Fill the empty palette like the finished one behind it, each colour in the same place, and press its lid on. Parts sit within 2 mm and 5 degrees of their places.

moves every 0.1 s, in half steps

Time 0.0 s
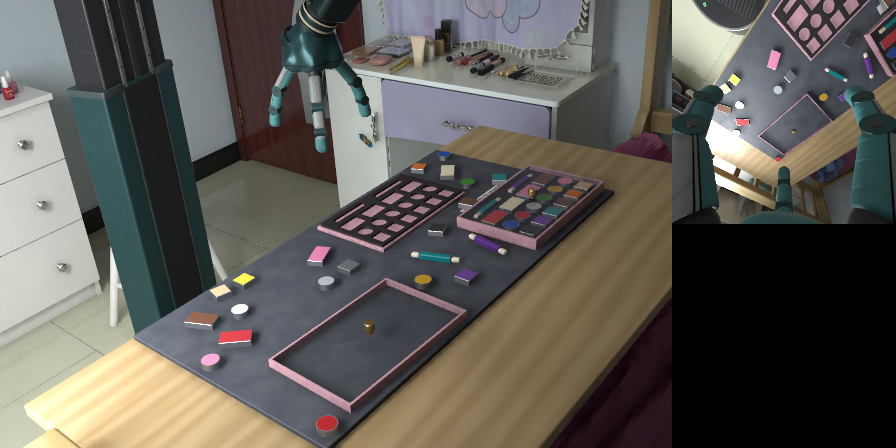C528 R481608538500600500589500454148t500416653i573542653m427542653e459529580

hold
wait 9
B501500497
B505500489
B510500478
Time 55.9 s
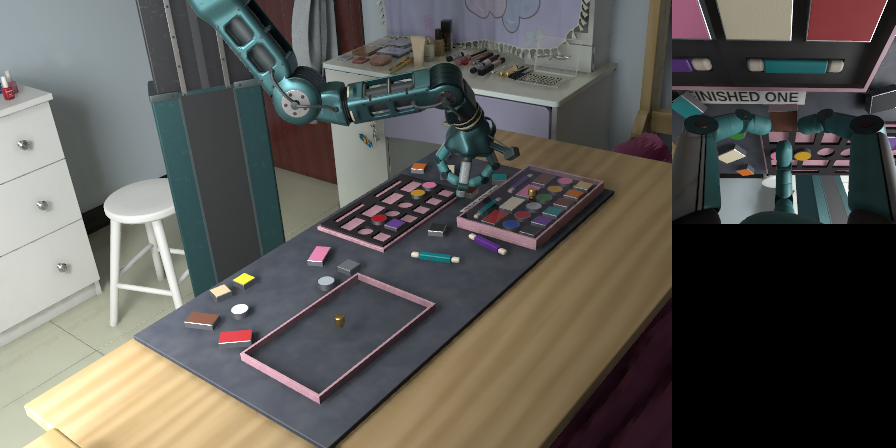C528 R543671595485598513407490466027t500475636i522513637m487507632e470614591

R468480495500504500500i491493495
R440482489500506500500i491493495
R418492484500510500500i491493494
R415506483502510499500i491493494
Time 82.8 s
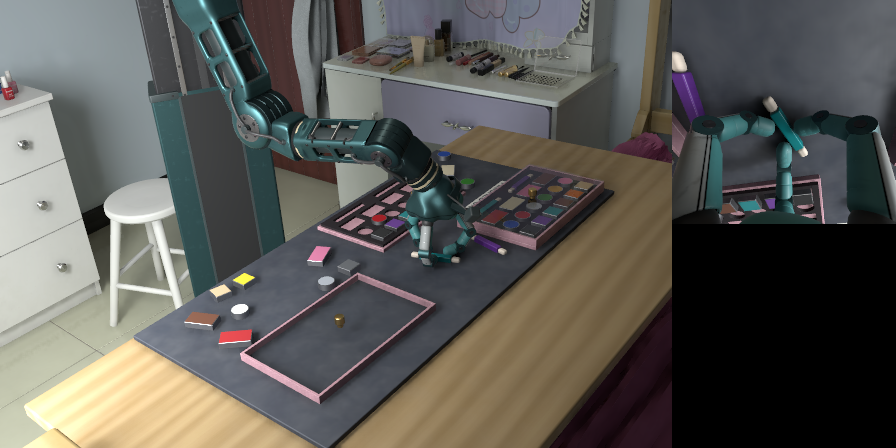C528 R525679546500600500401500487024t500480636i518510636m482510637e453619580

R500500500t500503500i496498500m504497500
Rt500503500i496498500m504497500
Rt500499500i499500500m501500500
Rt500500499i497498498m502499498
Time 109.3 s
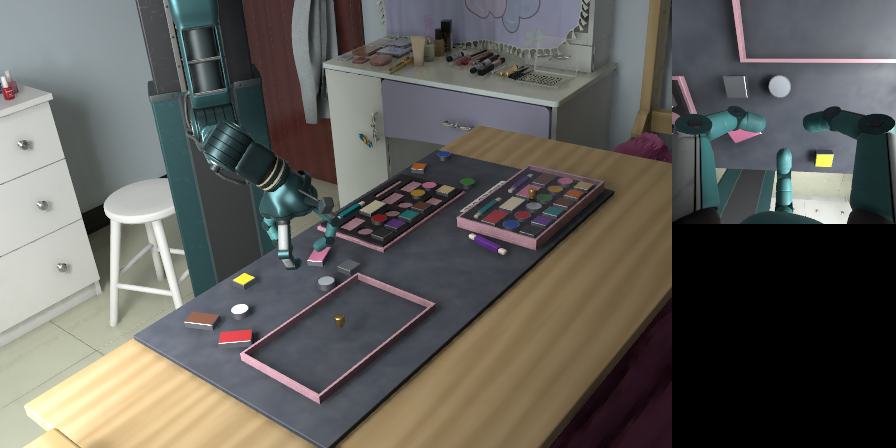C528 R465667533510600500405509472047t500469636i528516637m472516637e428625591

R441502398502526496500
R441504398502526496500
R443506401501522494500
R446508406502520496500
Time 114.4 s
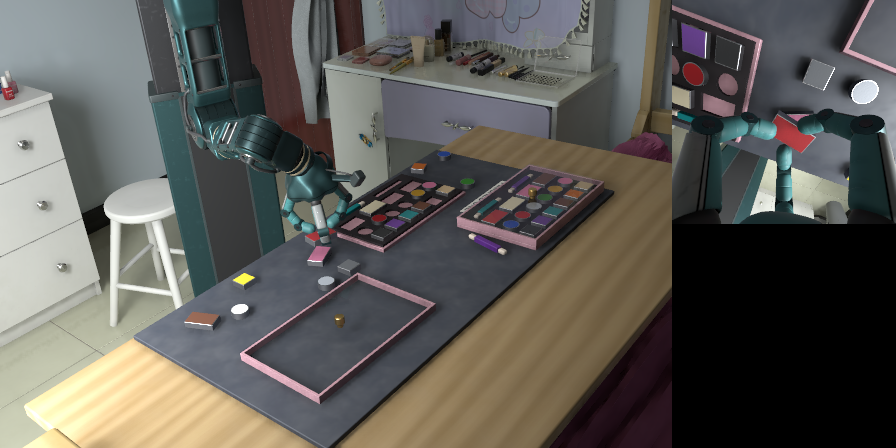C528 R477668559511599509423514437030t500482633i522513637m479512636e426625598

R552510595502474496500
R549512590502476496500
R542512575503482498500
R535514558502490499500
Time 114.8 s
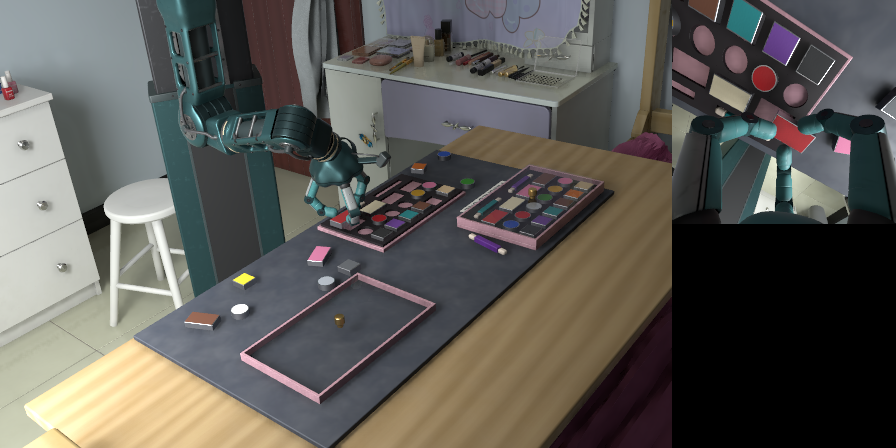C528 R487670577510599512434515426030t500482633i522513637m479512636e422625602

R524516537501496497500
R514516522
R505512508
R501506502
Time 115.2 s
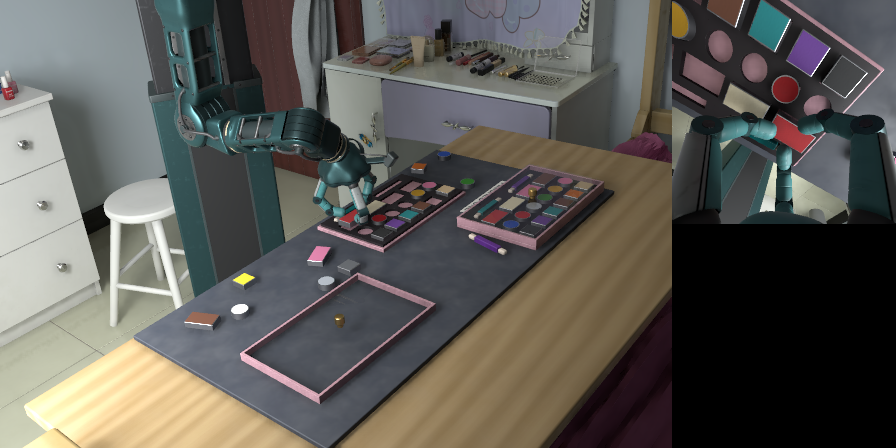C528 R490673581511599512435516425030t500482633i522513637m479512636e421625602

R500502500
hold
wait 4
R500502500
R500506500
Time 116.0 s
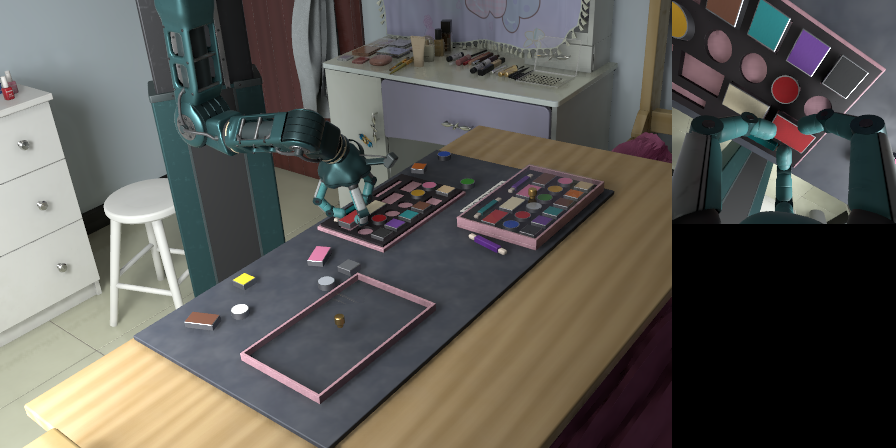C528 R490674581511599512435516425030t500482633i522513637m479512636e421625602

R500508500
R500506500
hold
hold
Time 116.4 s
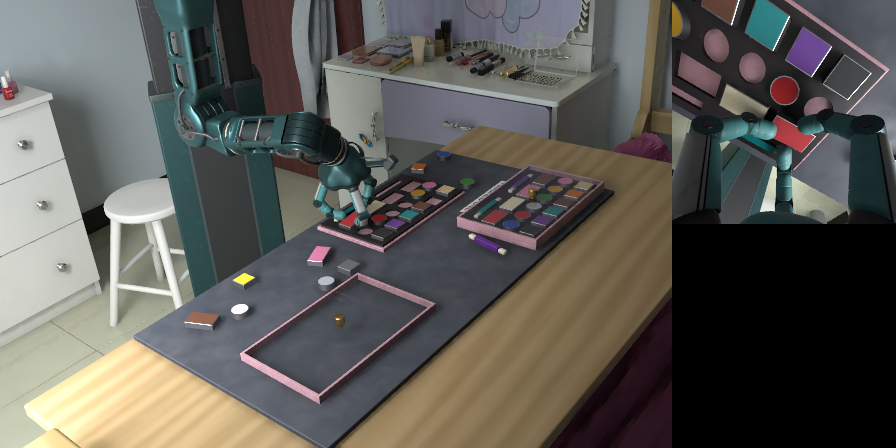C528 R490675581511599512435516425030t500482633i522513636m479512636e421625602

hold
hold
R499500498
hold
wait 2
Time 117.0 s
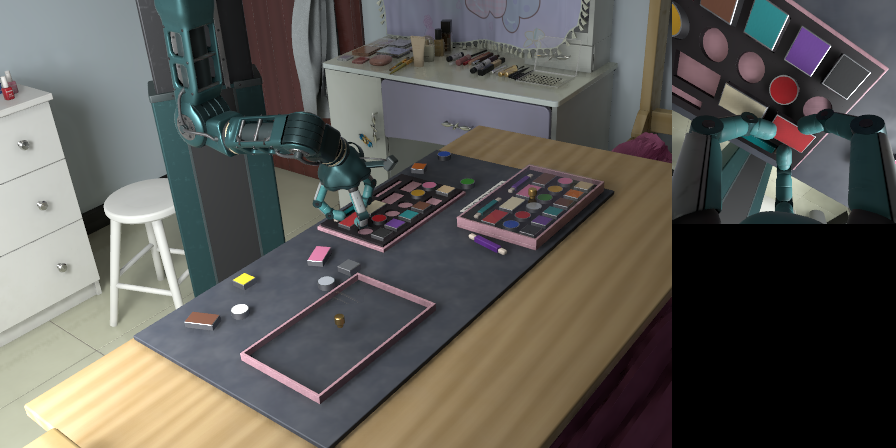C528 R490675581511599512435516425030t500482633i522513637m479512636e421625602

R500500500496500505500
R501500502491500508500
hold
hold
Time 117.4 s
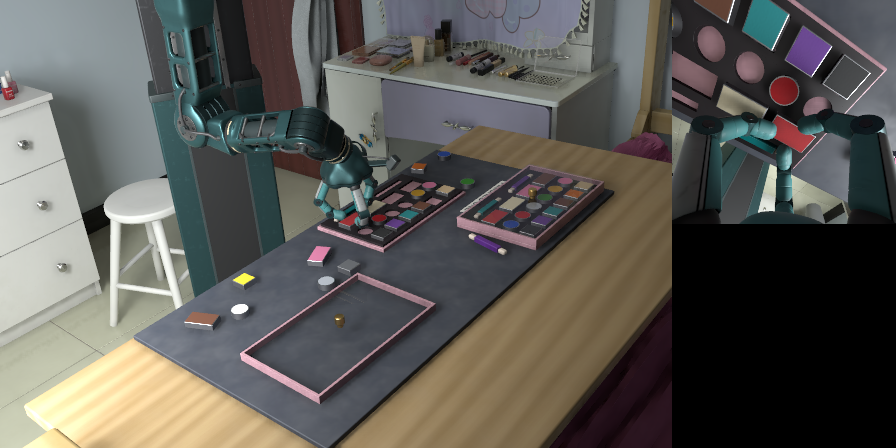C528 R490675581508599508435511425030t500482633i522513637m479512636e421625602

R500500500
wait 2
Rt500499501i491495495m509495495
R500502500t500496502i495497497m505497497
Rt500492503i500500499m499501499
Rt500492503i502501500m497502500
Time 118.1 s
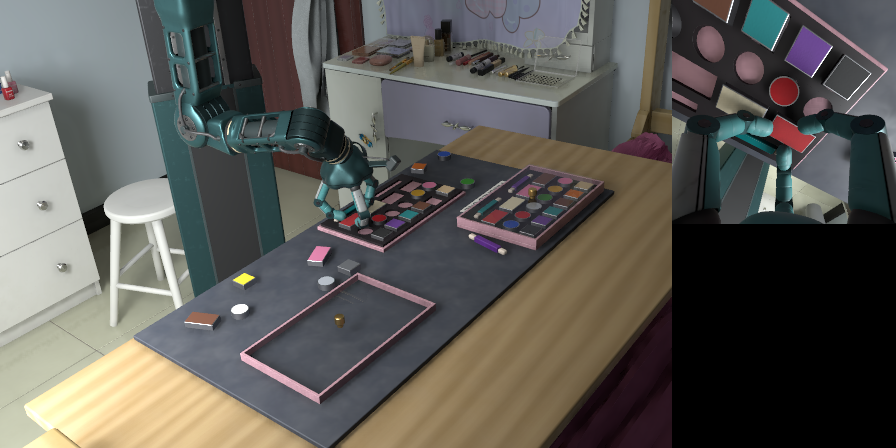C528 R490675581508599508435511425034t500476636i522513636m478513636e421625602

Ri503502500
Ri502501500
Rt500499500
R500498500
R500492500
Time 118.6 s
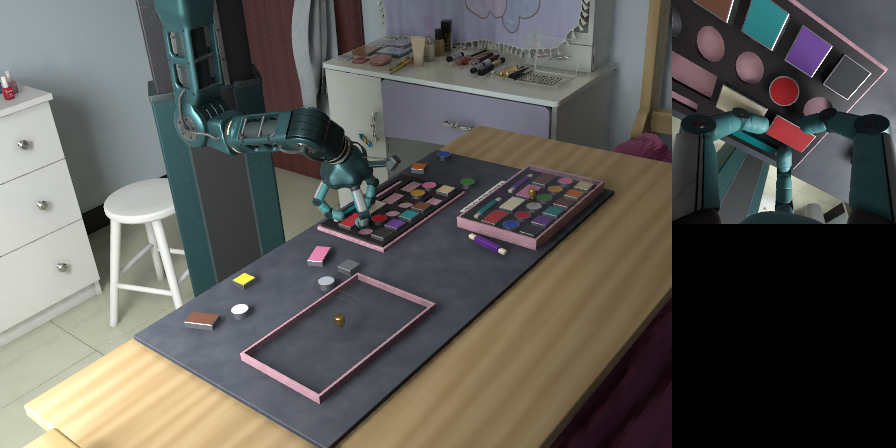C528 R490675581508599508435511425040t500472637i524514636m476514636e421625602

R501484497
R496476486498502501500
R491472468499506503500
R482476440499516506500
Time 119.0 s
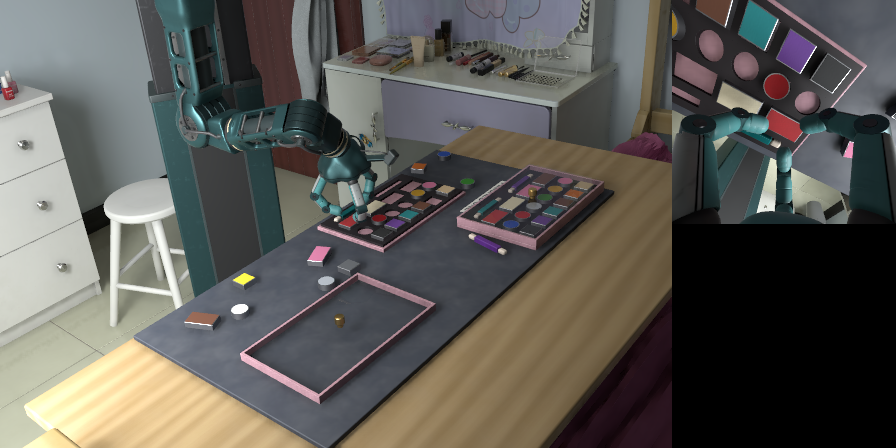C528 R489670578507599507433510426040t500472637i524514636m476514636e422625601

R475480414497526507500
R469486394496532505500
R467494383494534506500
R465502384494534509500
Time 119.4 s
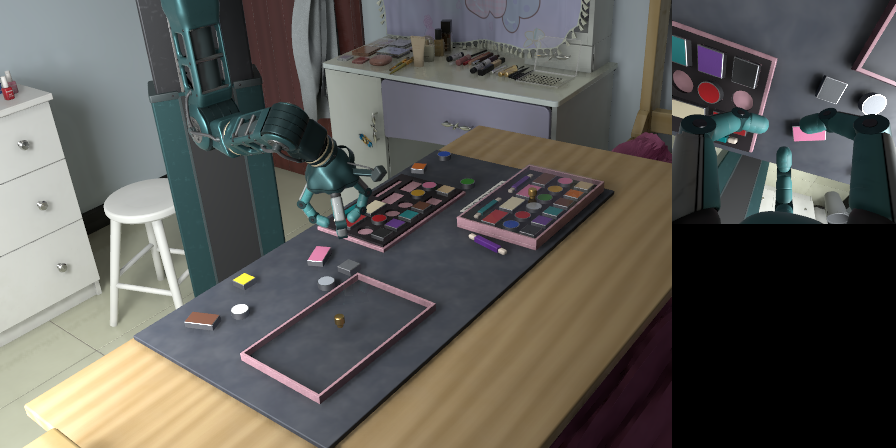C528 R482667556504600504418506443040t500472637i524514636m476514636e428625596

R467506390494534509500
R472512406494526506500
R480516425495518503500
R486520449497510502500
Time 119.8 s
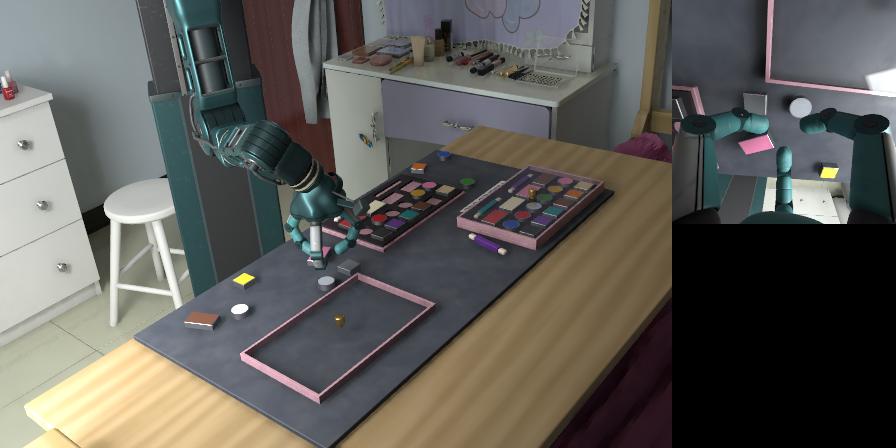C528 R476670535501600501408501461040t500472637i524514636m476514636e432624586

R491520472
R497512488
R499504498
hold
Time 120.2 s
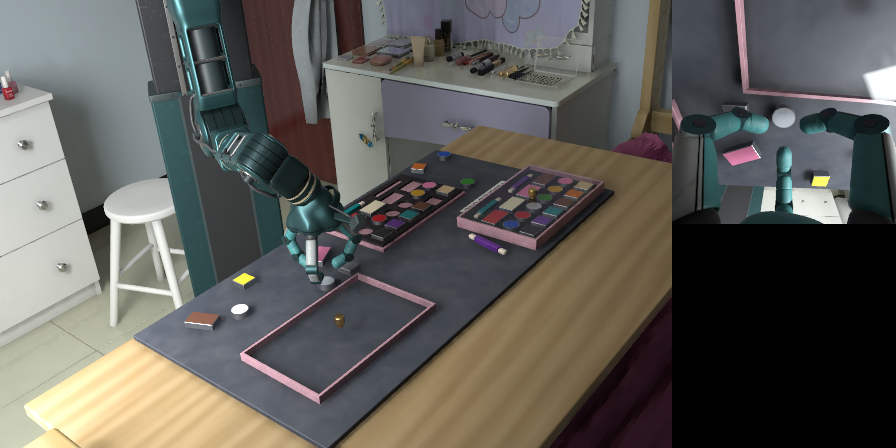C528 R475672531500600500408500462040t500472637i524514636m476514636e433624584

hold
hold
R500514500
R500526500
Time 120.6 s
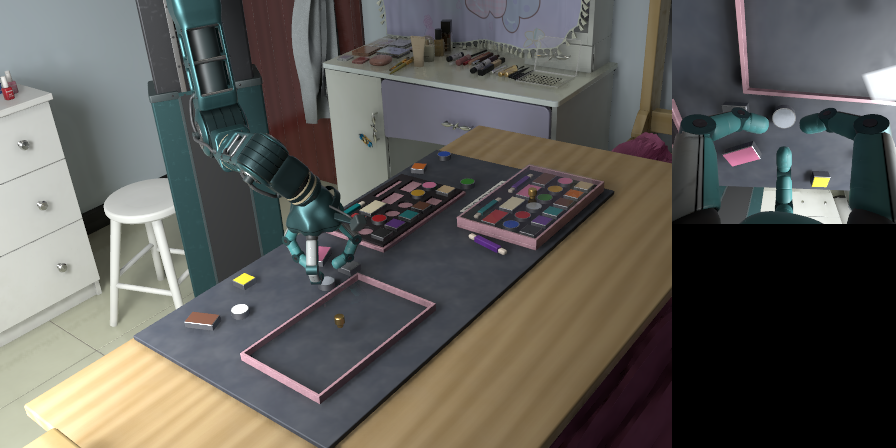C528 R475674531500600500408500462040t500472637i524514636m476514636e432624584

R501526502
R501518502t500503500i498499500m502499500
R500510500t500506500i493496500m507496500
Ri491495500m509495500
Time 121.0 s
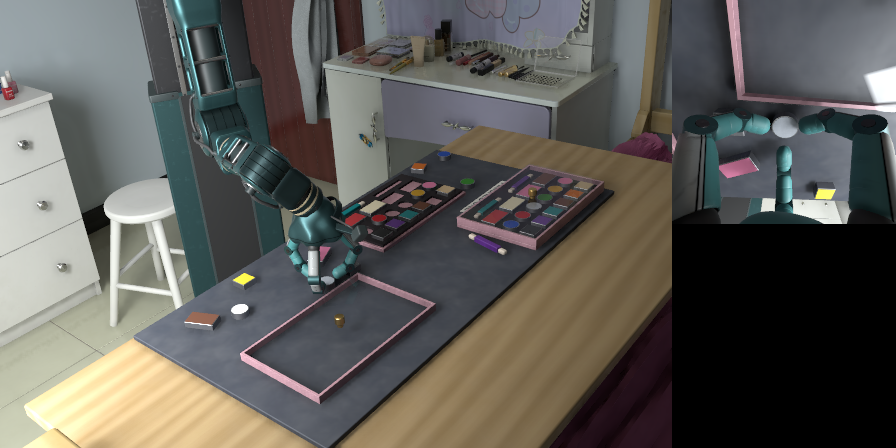C528 R475678531500600500408500462034t500475637i522513636m478513636e432624585

Ri496498500m504498500
Rt500499499i499500499
R498502501t500501498i497498497m502499498
Rt500502498i495497497m503498497
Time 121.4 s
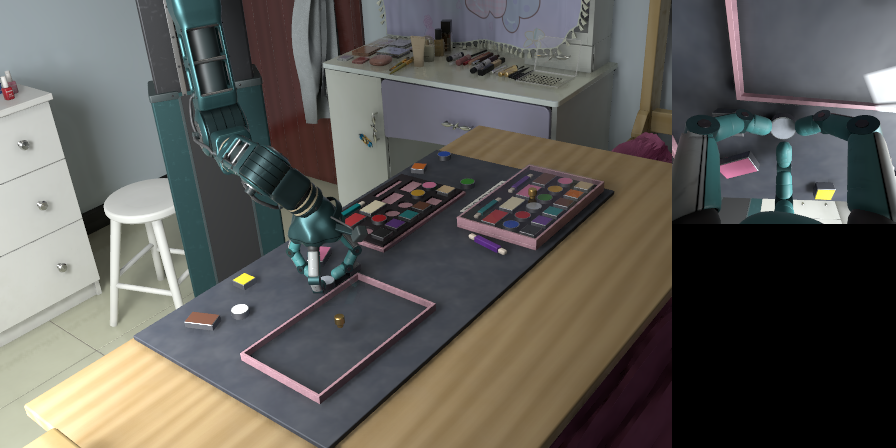C528 R475678531500600500408500462028t500476636i520511636m482510636e432624585

Rt500504499m504498498
Rt500504498i495497498
Rt500505498i494496498m503498499
R500500500t500505498i493496497m503498499
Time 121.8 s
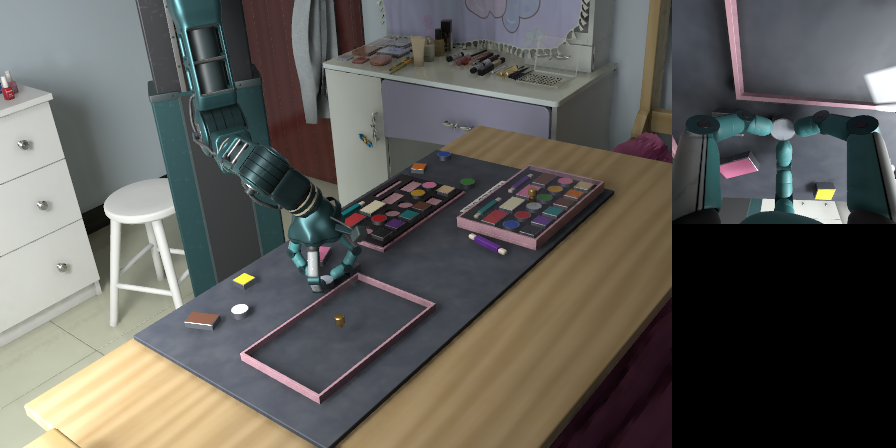C528 R475678531500600500408500462025t500476636i519511636m486508634e432624585

R500494500t500506498m504498498
R500488500t500506497i492495496m505497497
R500478500t500504498i495497497m503498498
R502474499
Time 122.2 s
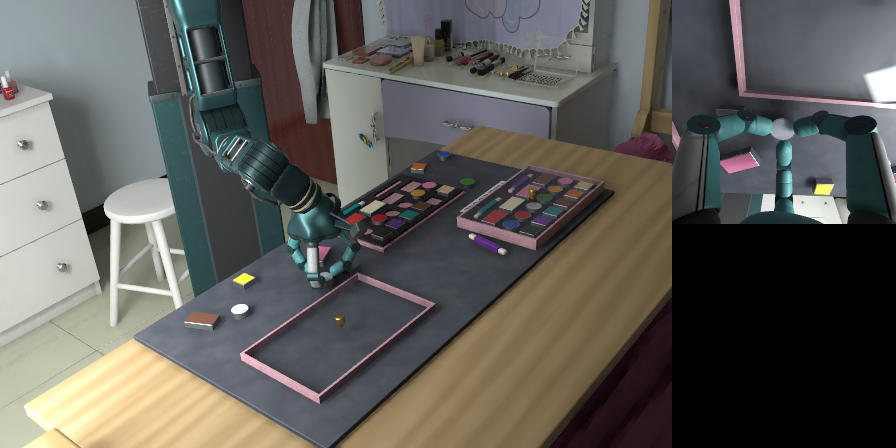C528 R475675531500600500408500462024t500477637i518510636m485508635e432624585

R502478499
R500486500m503497497
R500492500
hold
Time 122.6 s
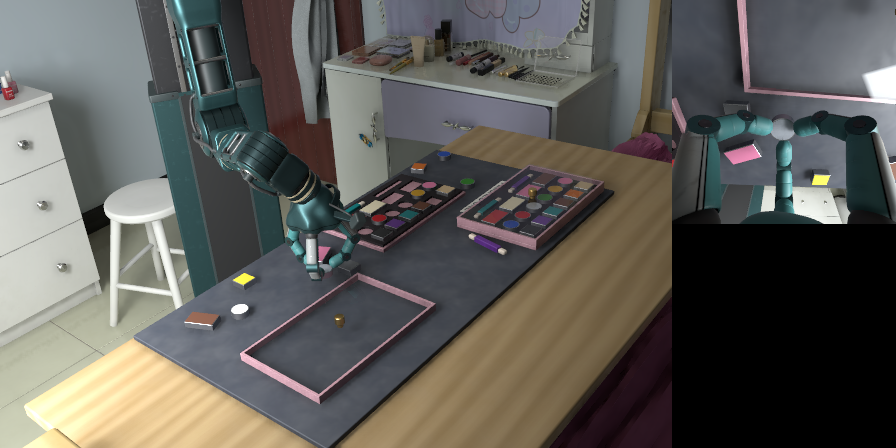C528 R475672531500600500408500462024t500477637i518510636m485509635e432624584

R500500500
hold
R501498502
R507490515500496500500
R518482531500490500500
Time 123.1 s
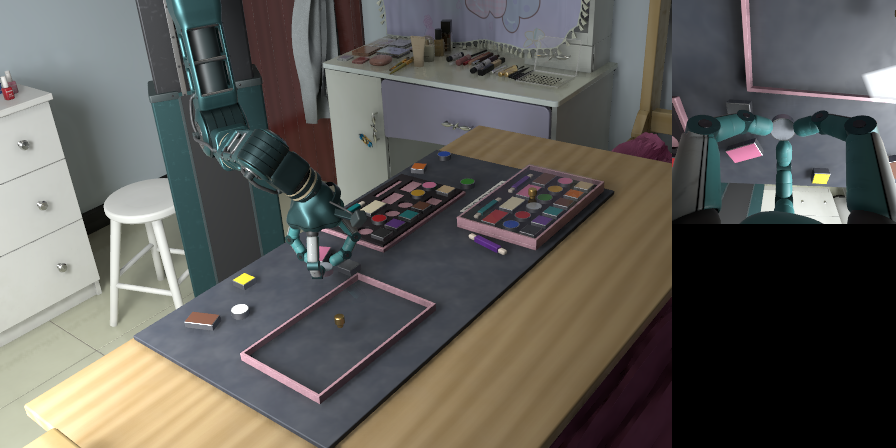C528 R475671532500600500408500461024t500477637i518510636m485509635e432624585

R533480555502478499500
R546482578501464497500m503497497
R554486594501456497500m503497497
R558492601501450497500m504496497
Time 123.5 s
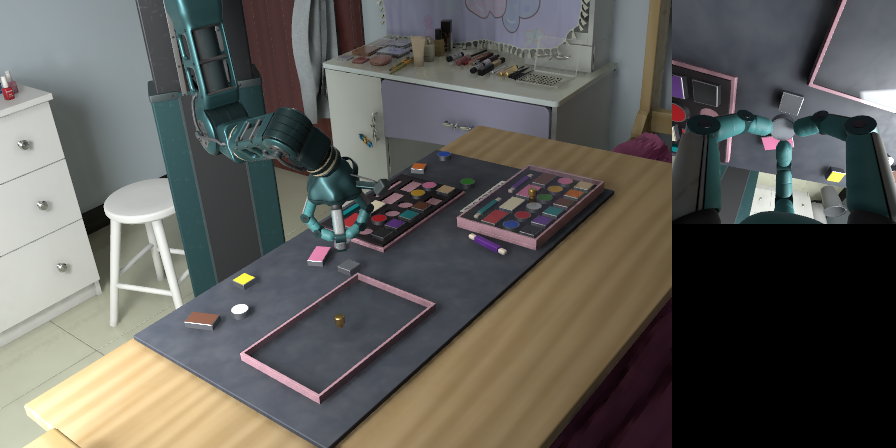C528 R485667548501600500420501440024t500477637i518510636m485509634e432625590

R562496603502448496500t500505497i494496496m505496496
R562502603503450498500i493496496m505495496
R561506601502452496500t500506497m506495496
R558512596502456496500m506495496
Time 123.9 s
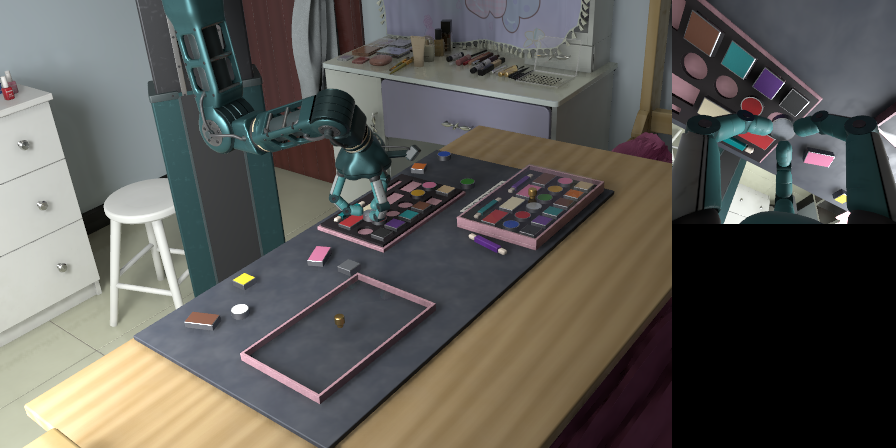C528 R498667571503600501449502414024t500477637i518510636m485509634e435625592

R549518583502466496500m506495496
R539522563501478497500m506495496
R523524540502488499500m506495496
R513522520m506495496
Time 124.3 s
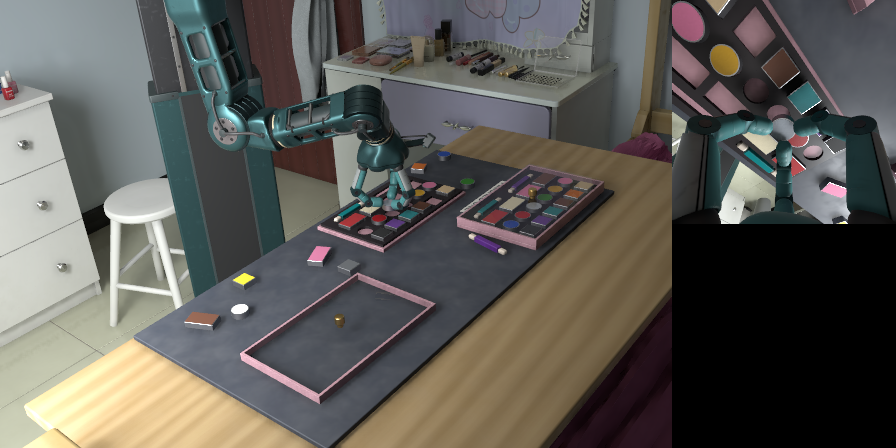C528 R507672585503600502466503406024t500477637i518510637m485509635e438624593

R507516507t500505497i494497497m505495496
R501508502t500504498i496498498m504496497
R500502500m504496497
Rm504496497
